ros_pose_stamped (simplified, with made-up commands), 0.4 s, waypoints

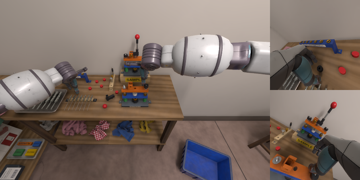R 747 -58 159, 0 0 -100, 100 -9 0, 44, tips 26 26 153, 34 90 154, 9 90 154. L 780 428 46, 2 2 -100, -65 -76 -3, 52, tips 21 -22 153, 34 -94 155, 9 -94 154. Base. Head 0 46. Camera 215 1 619, 69 0 -72, 0 -100 0
right_pose: {position: {x: 0.7474, y: -0.0580, z: 0.1587}, orientation: {x: -0.739, y: -0.674, z: 0.001, w: 0.000}}
right_gripper: {position: 0.0440}
right_thumb: {thumb_x: 0.0258, thumb_y: 0.0258, thumb_z: 0.1530}
right_index: {index_x: 0.0342, index_y: 0.0899, index_z: 0.1543}
right_middle: {middle_x: 0.0093, middle_y: 0.0905, middle_z: 0.1540}
left_pose: {position: {x: 0.7799, y: 0.4281, z: 0.0459}, orientation: {x: -0.939, y: 0.344, z: -0.004, w: 0.012}}
left_gripper: {position: 0.0521}
left_thumb: {thumb_x: 0.0211, thumb_y: -0.0218, thumb_z: 0.1534}
left_index: {index_x: 0.0339, index_y: -0.0943, index_z: 0.1548}
left_middle: {middle_x: 0.0088, middle_y: -0.0944, middle_z: 0.1543}
base: {forward: 0.0000, left: 0.0000, turn_left: 0.000}
head: {pan: -0.004, tilt: 0.803}

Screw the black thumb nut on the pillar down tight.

right_pose: {position: {x: 0.7300, y: -0.0855, z: 0.1588}, orientation: {x: -0.738, y: -0.675, z: 0.000, w: -0.001}}
right_gripper: {position: 0.0420}
right_thumb: {thumb_x: 0.0187, thumb_y: 0.0279, thumb_z: 0.1529}
right_index: {index_x: 0.0341, index_y: 0.0894, index_z: 0.1542}
right_middle: {middle_x: 0.0093, middle_y: 0.0904, middle_z: 0.1541}
left_pose: {position: {x: 0.7797, y: 0.4275, z: 0.0463}, orientation: {x: -0.939, y: 0.344, z: -0.004, w: 0.012}}
left_gripper: {position: 0.0523}
left_thumb: {thumb_x: 0.0212, thumb_y: -0.0215, thumb_z: 0.1534}
left_index: {index_x: 0.0339, index_y: -0.0942, index_z: 0.1548}
left_middle: {middle_x: 0.0088, middle_y: -0.0945, middle_z: 0.1543}
base: {forward: 0.0000, left: -0.0001, turn_left: -0.001}
